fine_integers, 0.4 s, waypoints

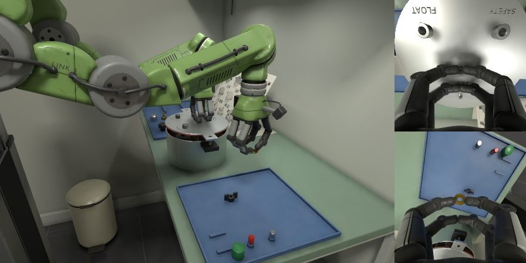R 499 -193 165, 0 0 -100, -97 -23 0, 14, tips 18 -15 132, 18 15 131, -18 2 128, -18 -12 129. L 505 93 140, 0 -3 -100, 14 99 -3, 2, tips 19 10 131, 18 -8 131, -18 -5 129, -18 5 129. Base. Camera 141 -639 465, 39 83 -41, 90 -43 -1
49860,-19291,16450,24648,-19453,57,1404,1843,-1532,13153,1842,1472,13093,-1842,167,12822,-1842,-1174,12866,50546,9276,14048,-2146,-31329,435,180,1893,986,13057,1842,-794,13101,-1842,-498,12871,-1842,490,12893,0,0,0

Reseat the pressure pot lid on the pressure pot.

49818,-19302,16470,24650,-19456,61,33,1843,-1006,12789,1842,598,12628,-1842,3,12745,-1842,-995,12797,50525,9275,13239,-2134,-31310,422,0,1857,-737,11716,1892,1852,10742,-1842,1903,10916,-1842,-1924,10921,2,5,-2
